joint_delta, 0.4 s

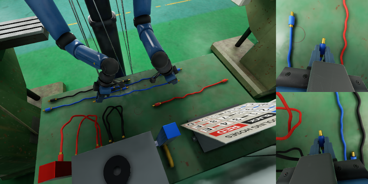R joints -37 -4 102 -30 -109 117, 372 -128 74, 12 -50 -86, -99 -7 -10, 15. L joints -3 -10 107 -30 -96 86, 380 310 66, 4 49 -87, 100 -7 0, 15. Torso joints 806. Base. Camera 727 11 667, -49 11 -87, 28 96 -4

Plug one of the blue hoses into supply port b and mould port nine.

R496525526468504314485 L507512515549580361485
